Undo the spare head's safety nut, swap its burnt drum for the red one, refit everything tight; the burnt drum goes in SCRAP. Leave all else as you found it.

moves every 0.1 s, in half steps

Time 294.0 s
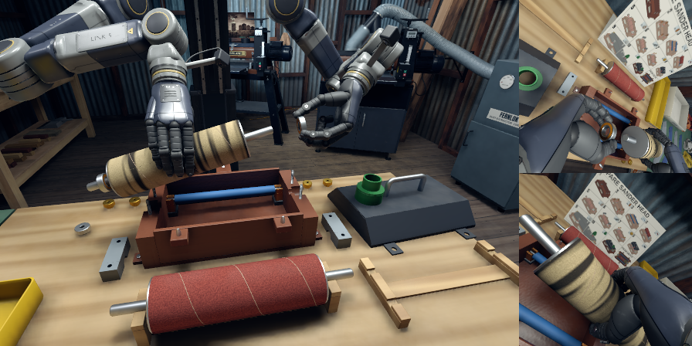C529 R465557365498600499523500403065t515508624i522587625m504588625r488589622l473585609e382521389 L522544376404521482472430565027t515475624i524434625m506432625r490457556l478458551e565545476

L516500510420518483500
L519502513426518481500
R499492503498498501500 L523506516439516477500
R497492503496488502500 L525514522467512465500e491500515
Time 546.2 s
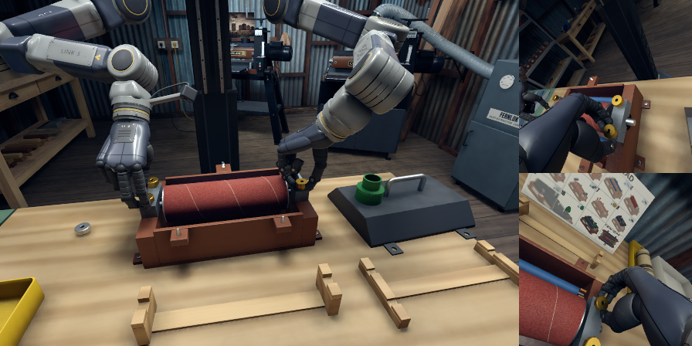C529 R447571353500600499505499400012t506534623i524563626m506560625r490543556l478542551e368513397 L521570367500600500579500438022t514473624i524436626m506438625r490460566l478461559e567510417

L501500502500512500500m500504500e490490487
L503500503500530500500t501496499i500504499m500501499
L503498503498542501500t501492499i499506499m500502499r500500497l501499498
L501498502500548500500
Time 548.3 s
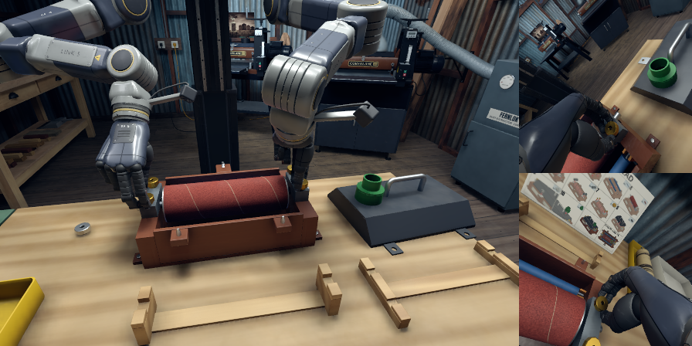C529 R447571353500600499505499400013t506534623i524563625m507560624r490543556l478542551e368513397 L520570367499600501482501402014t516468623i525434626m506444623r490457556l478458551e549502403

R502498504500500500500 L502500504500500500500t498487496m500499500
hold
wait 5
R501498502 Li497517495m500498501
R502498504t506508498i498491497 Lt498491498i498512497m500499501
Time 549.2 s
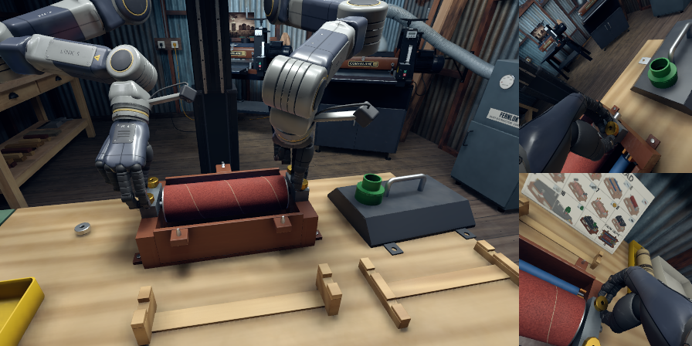C529 R447571353500600499505499400013t506534623i524563625m507560624r490543556l478542551e368513397 L520570367499600501483501402014t516468623i525435626m506444623r490457556l478458551e549502403

R505498506t502502500i499497499m500499500 L507498501497500499500t499497499i499503499
R508500507503498501500t500499500i500501500m500501500 L509498500t500501500i500499500m500499500
Rt500497500i500502500m500502500 L509500500t500502500i500498500m500498500
Rt501496500i500503500m500503500 L509500500t500503500i500497500m500496500
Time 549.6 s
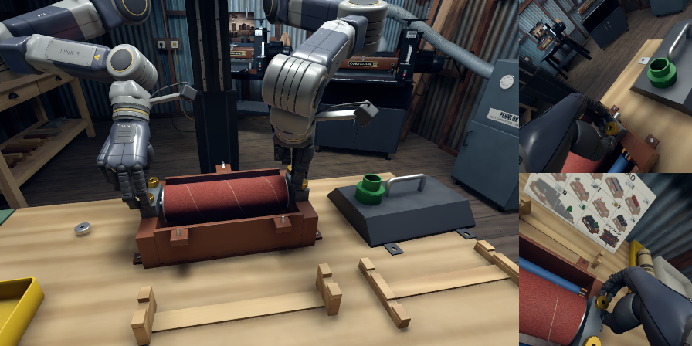C529 R447571353500600500506500400017t505532623i524566626m507563624r490543556l478542551e368513396 L520570367499600500483500402018t515470624i525432626m505443624r490457556l478458551e550502403

Rt501494500i500503500m500504500 Lt500505500i500496500m500494500
R504498505t505492501i500506500m500508500r500499502l500499501 Lt500505500i500496499m501487501r500500503l500500503
Rt508493502i500504500m500508501r500498506l501498505 Li499499499m501487501r500502506l501502505
Ri500501500m500507501r500499504l500498504 Lt500503501m501488501r500504505l500501503
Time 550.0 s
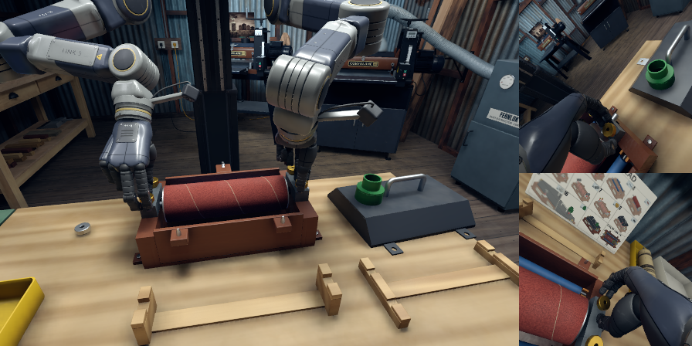C529 R448571354500600500506500400032t511524624i524571626m507571625r490541560l478540554e369513396 L521571367500600500483500402032t515475624i524428625m506429625r490458560l478459555e550502403

Rt506498501m500501501r500497504l501498506 Lm500497501r500502505l501502504
Rt504499500r500498504 Li500501500m500502500r500499503l500501504
Rt504499500m500498500l501500504 Lr500499503l501501503
Rl500500502 L501498502500494500500m500502500r500500502l500500502
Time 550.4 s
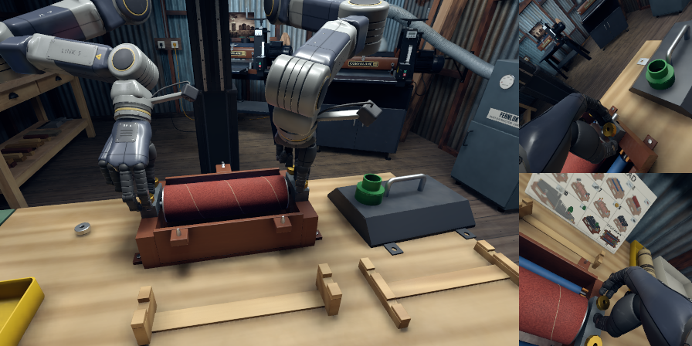C529 R447571354500600500506500400032t516523624i524570626m507571626r490539564l479539559e368513396 L521570367500600500483500401033t515477625i524429625m506429625r490459564l479461559e550502403

Rr500501501 L502498504500468500500
Rr500501501 L502500504500442500500r500501501
Rr500501501 L503500503500422500500e531516521
L503500503500408500500
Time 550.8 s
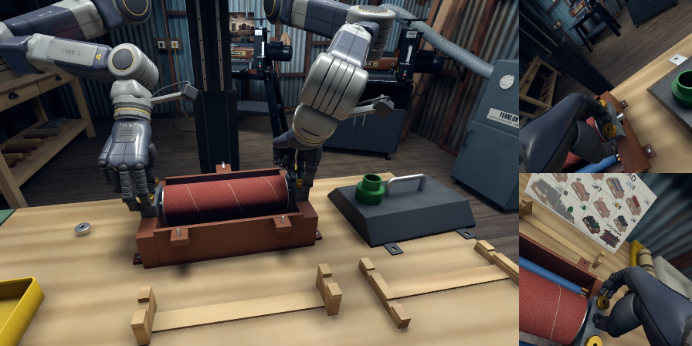C529 R447571354500600500506500400033t516523624i524570626m507571626r490540565l478539559e368513396 L521570367500600500531500405033t515477625i524430625m506429625r490460566l478461559e554505406

Rr500500501 L502498504498404501500
R501500502 L502498504498404501500e564522554
L502498504500404500500
Rt500500501 L499498503500404500500
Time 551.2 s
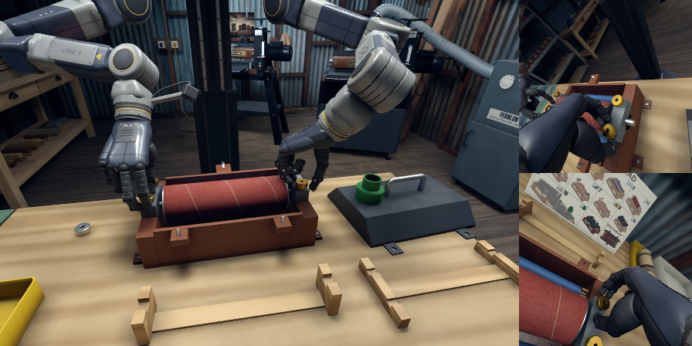C529 R447571354500600500506500400033t516523624i524570626m507571626r490540566l478539559e368513396 L521570367501600500587499450032t515477625i524430625m506430625r490460566l478461559e568510418

L499498503500402500500e555530578
L500498504501406502500
Rt500500499 L500498504501422502500e537516567
L499500503500442500500
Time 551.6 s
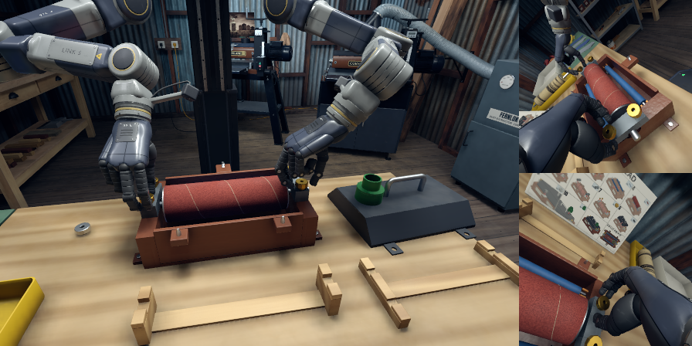C529 R448571354500600500506500400032t515523625i524570626m507571626r490540566l478539559e368513396 L521570367500600500599500512032t515477625i524430625m506430625r490460566l478461559e579516435

L499500503500468500500
hold
hold
Lt500498500i500501500m500501500
L500500500t500494500i500505500m500505500
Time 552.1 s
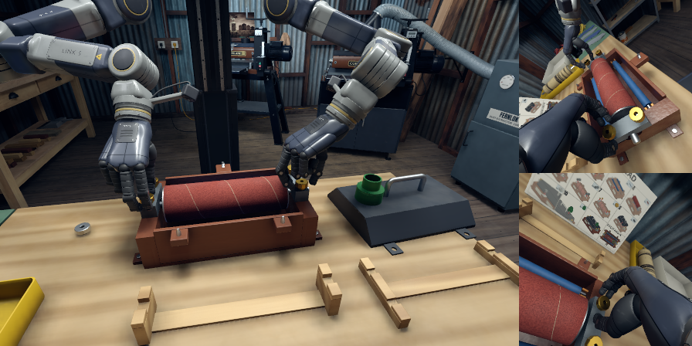C529 R448571354500600500506500400033t515523624i524570626m507571626r490540566l478539559e369513396 L521570367500600500598500521032t515477625i524430625m506430625r490460566l478461559e580517439

Rt500501501 L502500499
Lt500494500i500505500m500505500
Lt500495500i500505500m500505500
Rt500501500 Lt500500499i500501500m500505500
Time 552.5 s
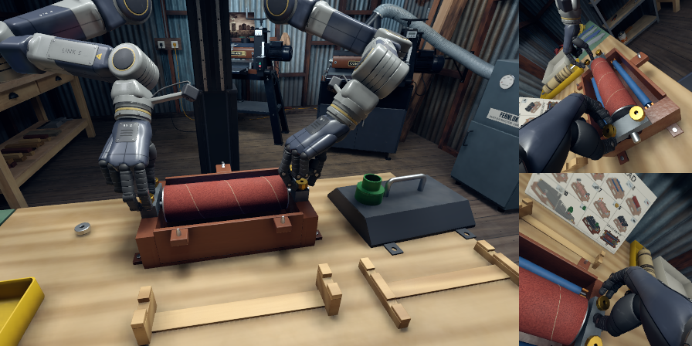C529 R448571354500600500506500400032t515523625i524570626m507571626r490540566l478539559e368513396 L522570367500600500598500520021t515471625i524435626m506436625r490460566l478461559e580517438

Lt500498499i500501500m500501500
L501500502t500491498i499504499m500502499
Lt501484496i499507498m500505497r500500497l501500497
Lt501486496
Li499507498m500506498r500500497
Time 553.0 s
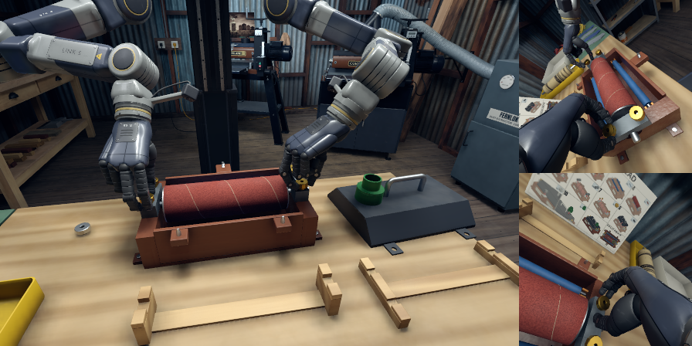C529 R448571354500600500506500400032t515523625i524570626m507571626r490540566l478539559e368513396 L522570367500600500598500520019t515469624i524436626m506437625r490460563l479461557e580517438

L499498503500502500500t501487497r500500497l501499498
L499498503500514500500i498508498l501499498
L498498501500530500500t501486496m499507497r500500497l500500498
Rt499501499 L498500501500540500500r500500497l500500498e484488464
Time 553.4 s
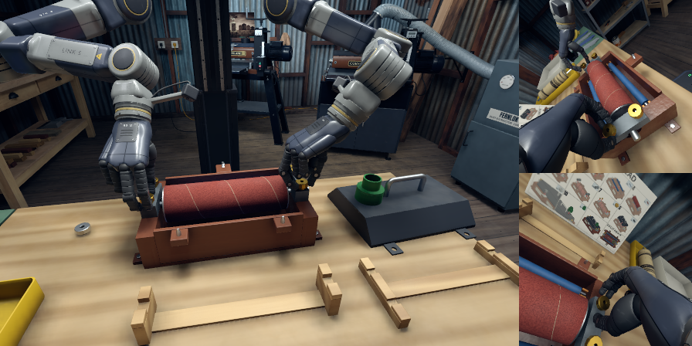C529 R448571354500600500506500400032t515523625i524570626m507571626r490540566l478539559e368513396 L522570367500600500600500509018t516469625i524436626m506437625r490460561l479460555e579516436

L499500503500544500500t500485495i499509497l500500498
L499498503500544500500t499484495i499510497r500499498l500499498
L499498503500544500500t497483495i499511497m501506498r500499498l500499498
L499500503500546500500t495483495
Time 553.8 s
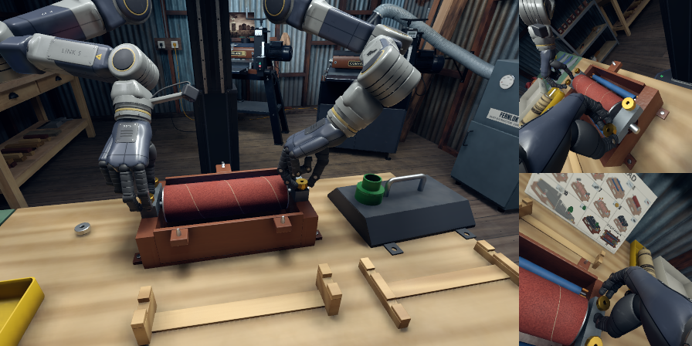C529 R448571354500600501506501400032t515523624i524570626m507571626r490540566l478539559e368513396 L522570366500600500597500477017t521469624i523435626m505439624r490459558l479459552e574514427

L500498504500546500500t493483494r499499499l500499499e472484458
L500498504500546500500t492483494i499512496
L501500506500546500500
L501498508499540498500i498513496m500503498r500498499
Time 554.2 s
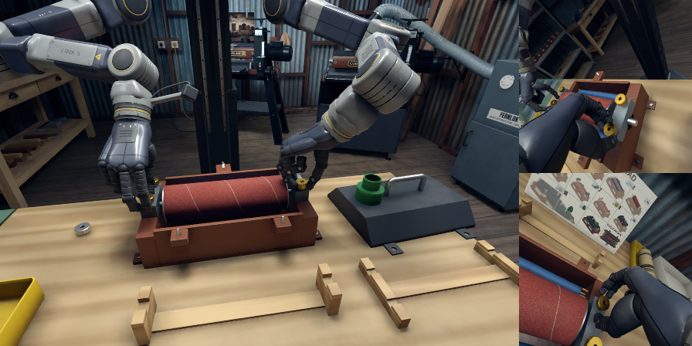C529 R447571354500600501506501400032t515524624i524570626m507571626r490540566l478539559e368513396 L521571366499600500584501445017t518469625i524435626m506440624r490459557l478458551e568511419

Rt500500501 L501498506499532498500
L502500505502520499500
hold
L502498505
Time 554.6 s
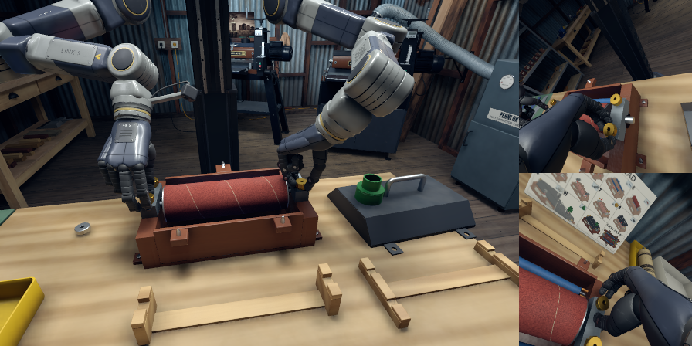C529 R447571354500600500506500400032t515524625i524570626m507571626r490540566l478539559e368513396 L521571366499600500574501433017t515469624i524435626m505440624r490457556l478458551e565510416

hold
Rt500499500 L502498504500500500500
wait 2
Lm501502499
Rt500498500 Lt498486496i499511497m501502500
L502498505t499494499i500504499m500501500
L505500506499500498500t500501500i500499500m499500500
L505500506t500502500i500498500m499498500
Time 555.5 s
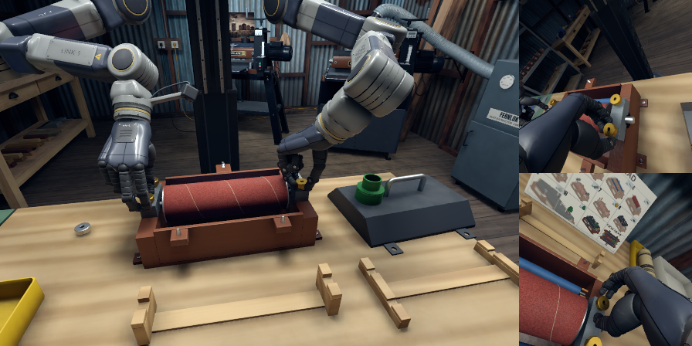C529 R447571354500600500506500400032t515524624i524570626m507571626r490540566l478539559e368513396 L521570366499600500574501433019t514470625i524434626m505439624r490457556l478458551e565510416

Lt500503500i500497500m500496500
Lt500503500i500496500m500496500
Rt500498500 Lt500506500i500495500m501492500r500502504l501502502
Lm501491500r500501503l500501503
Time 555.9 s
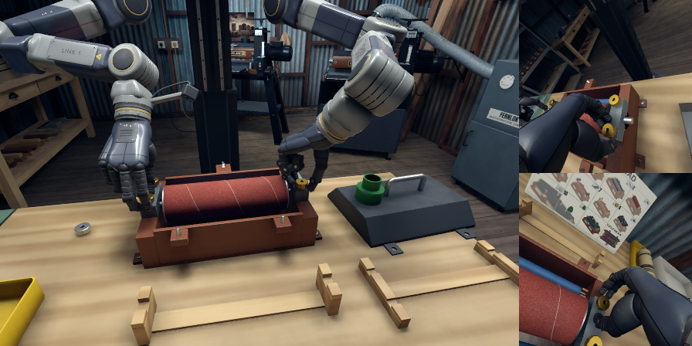C529 R447571354500600500506500400032t515523624i524570626m507571626r490540566l478539559e368513396 L522571367500600500574500433030t514475625i524429626m505432624r490458558l478459552e565510416

Lt501504500i500499500r500502507l501502506
Lm501498501
Lr500500504l500500503
Lr500500502l500500502
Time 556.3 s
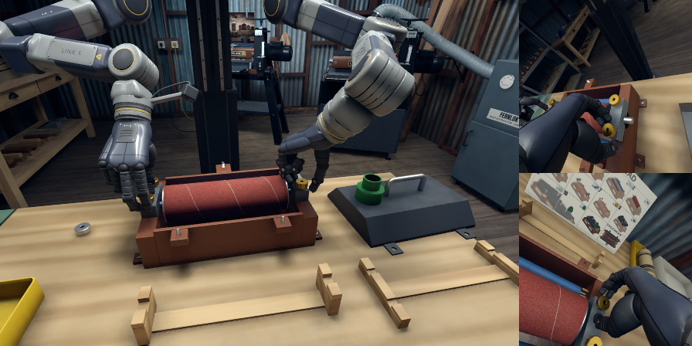C529 R447571354500600500506500400033t515523624i524570626m507571626r490540566l478539559e368513396 L522570367500600500574500433034t515478625i524428626m506429625r490459564l478460558e565510416

Lr500500502l500500502
hold
hold
Lm500498501r500500501
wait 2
Rt501499501 Lt500494500i500507500m500504501
Lm500505500
L500500504t500494500i500507500m500506500
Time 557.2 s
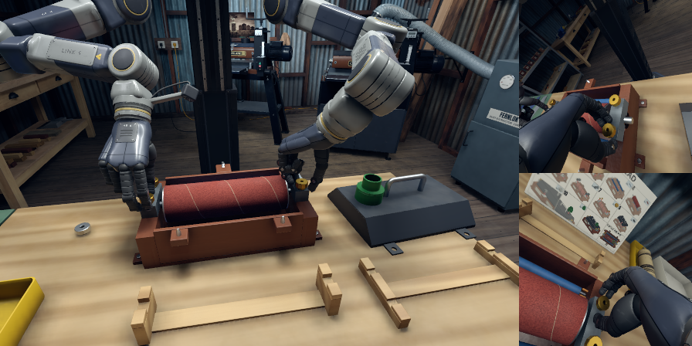C529 R447571354500600500506500400032t515523625i524570626m507571626r490540566l478539559e368513396 L522571367500600500574500433026t515474625i524433626m506432626r490459566l478461559e565510416

Lt500495499i500505499m500506499
Lt500495500i500502500m500506500
Rt500499500 Lt500498499i499504499m500501499
Lt501492498i499507498m500504498r500500499l501500499
Lt501488496i498509497m500505497r500500497l501500497
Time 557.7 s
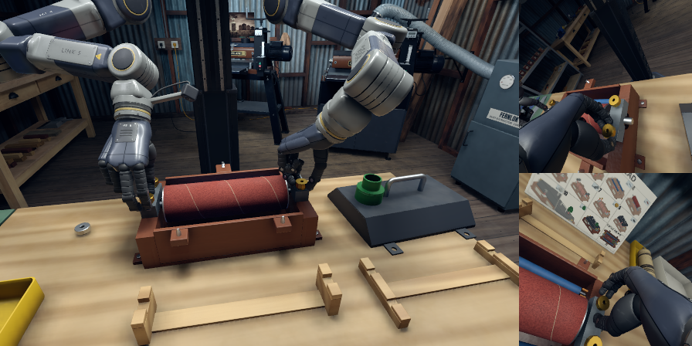C529 R447571354500600500506500400032t515523625i524570626m507571626r490540566l478539559e368513396 L522571367500600500574500433020t515471624i524437626m506436625r490459565l479461559e565510416

Li499508498m500506498
Lt501488497m500506498r500500497
Li499508498r500500497l500500498
Lt502488497m499507498l500500498
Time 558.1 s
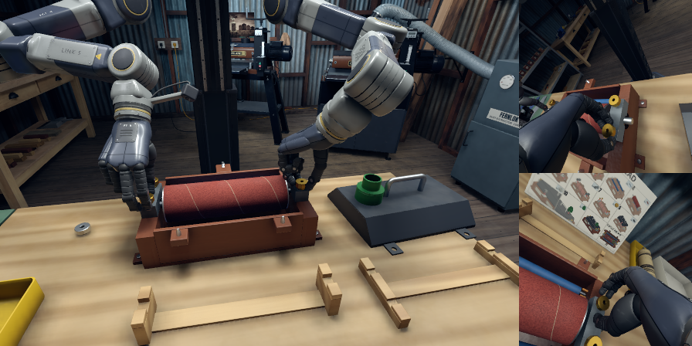C529 R447571354500600500506500400032t515523625i524570626m507571626r490540566l478539559e368513396 L522571367500600500574500433019t515470624i525437626m507436625r490459561l479460556e565511416

L501500502t502487496i498509497r500500497l500500498
Lr500500497l500499498
L500500500500506500500m500507497l500499498
L500500500500522500500r500499497l500499498
L498498501500536500500t502485496i498510497m500508497l500499498
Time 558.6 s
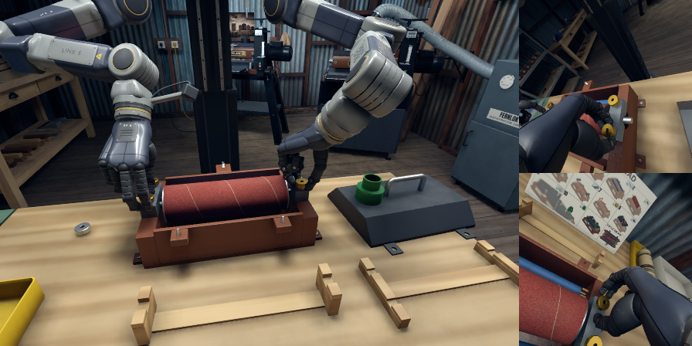C529 R447571354500600500506500400032t515523625i524570626m507571626r490540566l478539559e368513396 L522571367499600500569501428018t516470624i524437626m506437625r490459558l478459553e564510414

L499498503500542500500t501484495
L501500502500542500500i498511497r499499499l500499499
L501500502500538500500t498484495e472486477
L501498502500530500500t496484495r500498499
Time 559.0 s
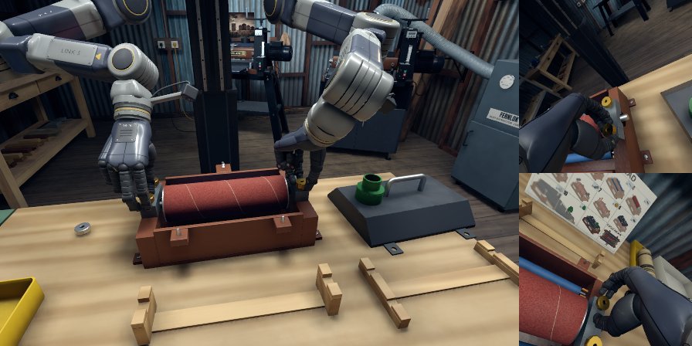C529 R447571354500600500506500400033t515523625i524570626m507571626r490540566l478539559e368513396 L521571367499600501544501410017t520469624i524436626m506439625r490458556l478458551e558508409

L501498502499516498500
Rt500500499
Lt493485495i499513496m501505498
hold
Rt500498500i500502500m500501500 L503500503t495491498i499508498m500503499
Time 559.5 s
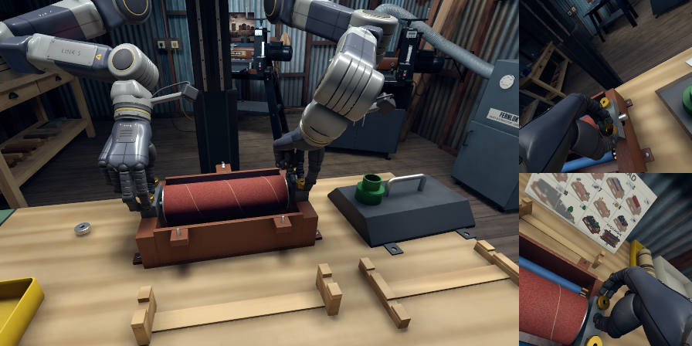C529 R447571354500600500506500400034t515522624i524571626m507571626r490540566l478539559e368513396 L521571367500600501538500407018t520469624i524436626m506438625r490457556l478458551e556507408

R501500502 Lt499498500i499501500m500501500
Rt499498501 Lt500501500i499499500m500499500
Rt499498501 Lt500502500i500497500m500497500
Lt500503500i500497500m500496500
Rt499497501 Lt499506500i500493500m500493500r500501501l500501501
Lt497506500i500494499m500491500r500501502l500500503
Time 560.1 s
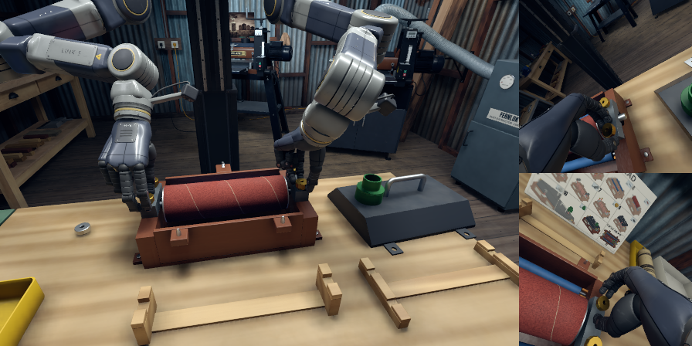C529 R447571354500600500506500400035t515522624i524572626m507572626r490540566l478539559e368513396 L522571367500600500538500407026t520473624i524431627m505433625r490457556l478458551e557507408

Rt500497500 Lt496505500i500496499m501493500r500502506l500501504
Rt500497500 Lt496503500i500499499m501497500r500501504l501503504
Lr500501507l501502505
R502496504 L499494503m500501500
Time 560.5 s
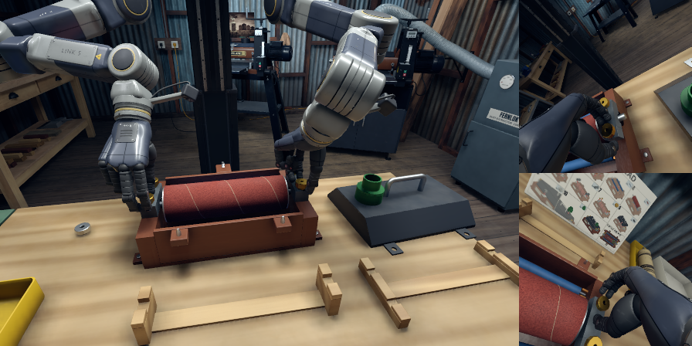C529 R447571354500600500506500400035t515521624i524572626m507572626r490540566l478539559e368513396 L522571367500600500538500407036t516478624i524427625m506427625r490459562l478461556e557507408

R502482504 L499480503r500501504
R498464501t500499500 L503464503l500500502
R490450498t500501500 L511452506e515472504
R486446498t501500500i499502500m500502500 L517450508t499507500i500494500m500493500e517462503
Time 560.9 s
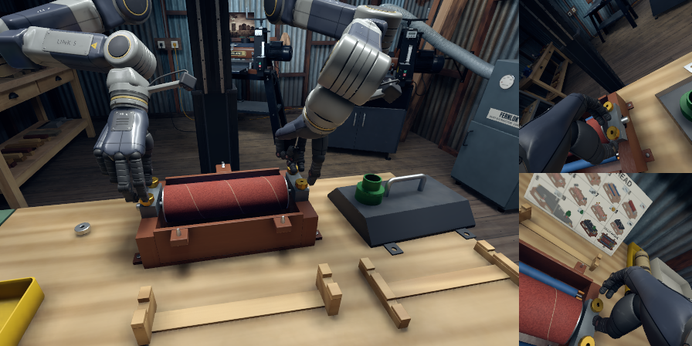C529 R447564353500600500506500400037t515520625i524572626m507572626r490540566l478539559e367510396 L523564367500600500538500407036t516478624i524427625m506428625r490460566l478461559e559504409

R484456498 L518458510t499516500i500485500m500485500e513462501
R488472499t500499500i500502500 L514472507t500516500i500485500m500484500e509466500
R496486500 L506488504t500511500m500490500
R498496501
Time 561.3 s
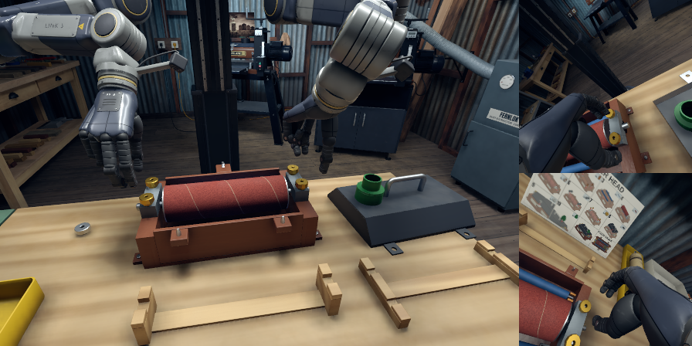C529 R444558353500600500506500400040t515519625i524574626m507574626r490540566l478539559e365506397 L525558368500600500538500407068t515494625i524412625m506412625r490460566l478461560e562497409

hold
hold
Li500499500
Lt500503500i499496501m500498500r500501503
Lt500508500i499490500m499493500r500502518l501503510
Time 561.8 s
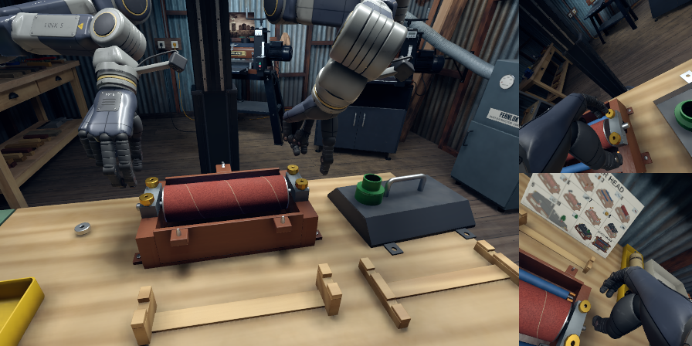C529 R444558353500600500506500400040t515519625i524574626m507574626r490540566l478539559e365506397 L525558368500600500538500407074t515498625i523408626m506410625r491461568l479461560e562497409

Lt500513499i498487499m498487500r498483545l500495533
Lt500513498i498491499m498486500r496449552l496466547
Li498493499m499490500r497438535l491437532
Lr499452511
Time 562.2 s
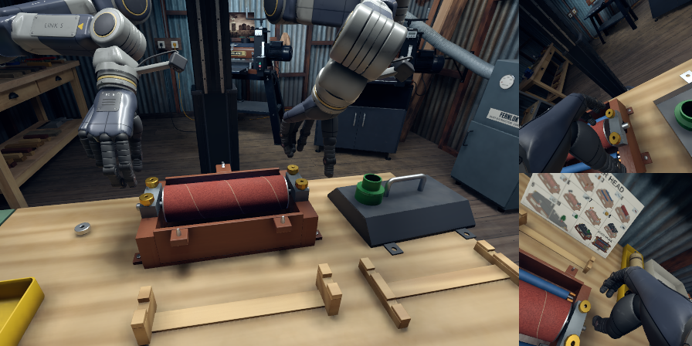C529 R444558353500600500506500400040t515519625i524574626m507574626r490540566l478539559e365506397 L525558368500600500538500407096t515511623i521395624m504395626r487409624l473416610e562497409

Lr501477499l498471495
Lr501490498l500488494
hold
Lr500498499
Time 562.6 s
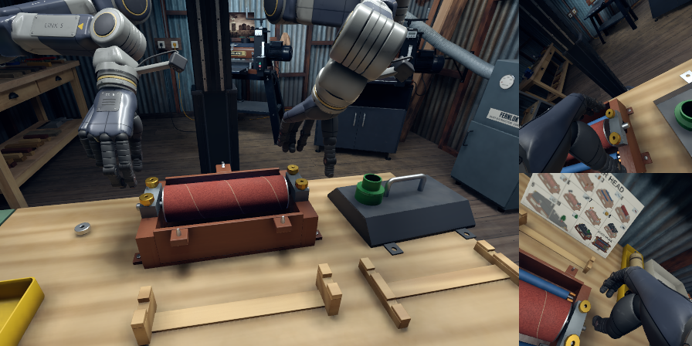C529 R444558353500600500506500400040t515519625i524574626m507574626r490540566l478539559e365506397 L525558368500600500538500407096t515512623i521396625m504394626r488393622l472399604e562497409

hold
Ll500497498
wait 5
R493500503500498500500 L511498506498492501500t500490502i500504501m500504500r500505500l499505502
R483500506500494500500 L526496508498480501500t500482502i500512501m500512500r500512500l500511505
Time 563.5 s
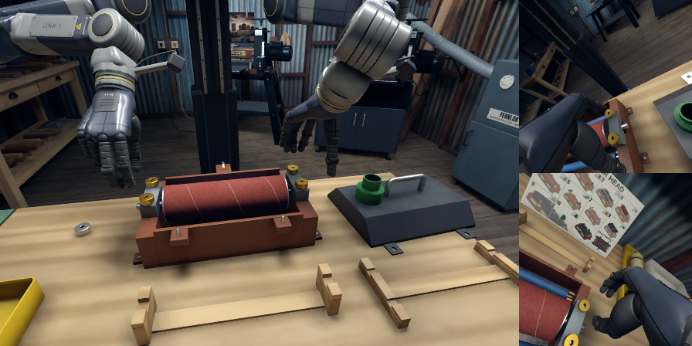C529 R443558353500600500507500400040t515519625i524574626m507574626r490540566l478539559e365506397 L527558368500600500542500409095t515507624i521400626m504396626r488397622l473403606e563497410

R474498510500488500500 L541496512500462500500r500512500l500512504
R462500513500482500500e458484543 L551498516500448500500t500488500i500507499m500511500r500512500l500513502e552508547
R452502515500474500500e446478560 L558498518500438500500t500489500i500507499m500511500r500512500l500512500e558506560
R441500516499468498500e441474575 L558496518500430500500t500487500i500510500m500512500r500512500l500510500e557508569
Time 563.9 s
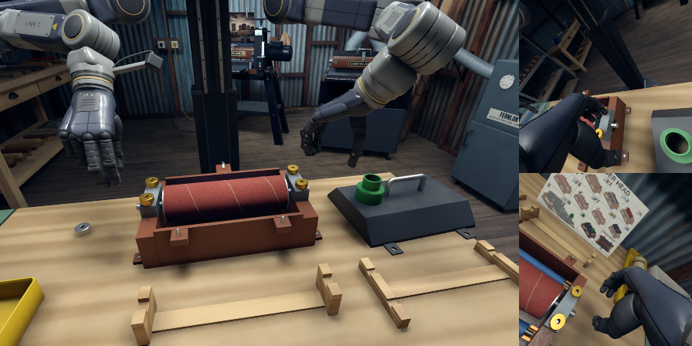C529 R434558355500600500524500403040t515519625i524574626m507574626r490540566l478539559e355503407 L539557371500600500575500434063t515489625i521412626m504412626r488413621l473421609e574499421

R434502519500460500500e442466585 L556496517500428500500t500488500i500511500m500512500r500512500l500504500e553510575
R429504519500454500500e451454586 L552496514500430500500t500497500i500511500m500512500r500511500l500502500e546508573
R433510517500452500500e463448574 L548496514500430500500t500498500i500506500m500505500r500505500e540510574
R440514514500452500500e477454556 L546498514498430501500t500498500i501505500m500505500r500504500e536510576
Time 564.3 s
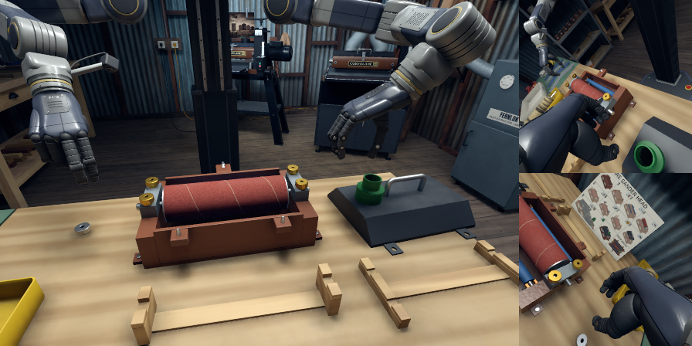C529 R419560359499600501555501416040t515519625i524574626m507574626r490540566l478539559e344494425 L550557374500600500599500483044t515482625i521424626m504424626r488424622l473424609e585501438

R448518512500450500500e486476542 L548498514498432501500t500498499i500502499m500501499e531508583
R455522512500450500500 L548498514500432500500t500499500i500503500m499502500e524506577
R460530509499450498500 L545498513500432500500t500495499i500503499m500502499e518504575
R465538509499448498500 L545498513500430500500t500499500i500501500m500501500e514504579
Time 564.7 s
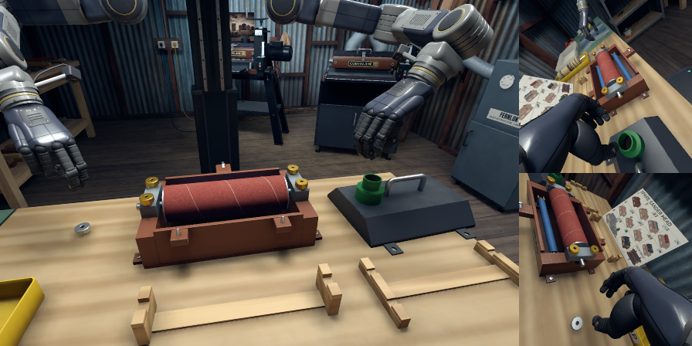C529 R409566360500600500581500442040t515519625i524574626m507574626r490540566l478539559e342495434 L560556376500600500594500535037t515478624i521427625m504427625r488426622l473424609e591502456

R471546509500446500500 L546498514500428500500e510496577
R478554510500446500500 L546498514500428500500
R485558507500452500500 L545502513499428498500
R493558503498460501500 L543508512499430498500e500486559
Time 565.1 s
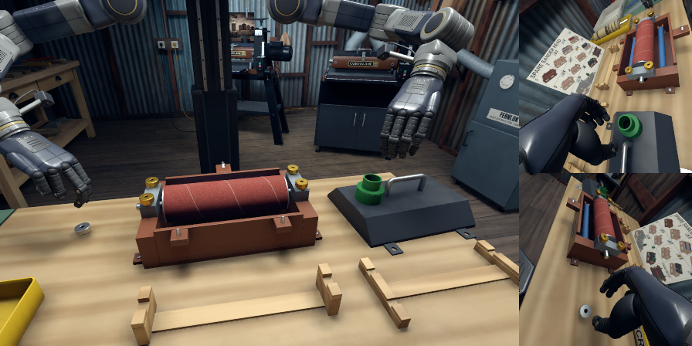C529 R405578362501600500597499476040t515519625i524574626m507574626r490540566l478539559e344507432 L570557379501600500561499579038t515479624i521427625m504426625r488426622l473424609e592501473

R497552503498470501500 L540518511500430500500e500478548
R499544503500478500500 L538526511500428500500e499474538
R499532503500484500500 L533534509498432501500e499478522
R499522503498490501500 L527540507498438501500e500486509
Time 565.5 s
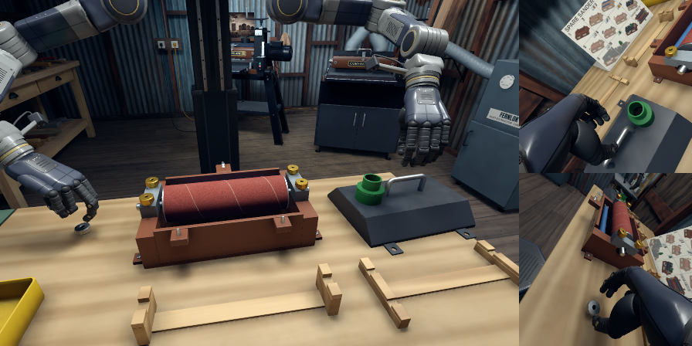C529 R405587362501600500600499491040t515519625i524574626m507574626r490540566l478539559e348514428 L579564381501600500514500599038t515479624i521427625m504426625r488426622l473424609e592496482

R498510501 L519538507500454500500e500498500
L511528504500470500500e500506496
L505514502500484500500e500506496
Le501498497
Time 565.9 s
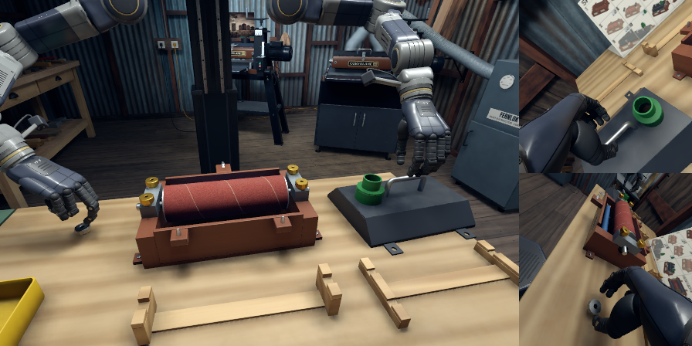C529 R405588362500600500600500492040t515519625i524574626m507574626r490540566l478539559e348514427 L581569381500600500494500600038t515479624i521427625m504426625r488426622l473424609e592496482

R499500503 L499500503
hold
hold
R501506502 L501510502
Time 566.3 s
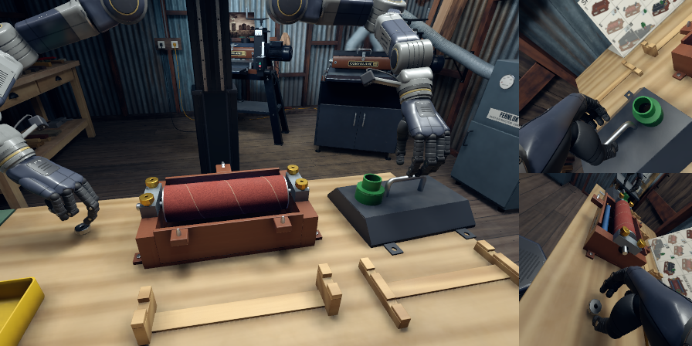C529 R405588362500600500600500492040t515519625i524574626m507574626r490540566l478539559e348514427 L581569381500600500494500600038t515479624i521427625m504426625r488426622l473424609e592496481

R501516502 L501522502
R499522503 L499530503
R499526503503498501500t500504500i500497500m499497500 L499532503t500498500i500502500m500502500r500502500l500502500
R499526503t500506500i500494500m499494500e507506490 L501532502t500496500i500504500m500505500r500505500l500505500
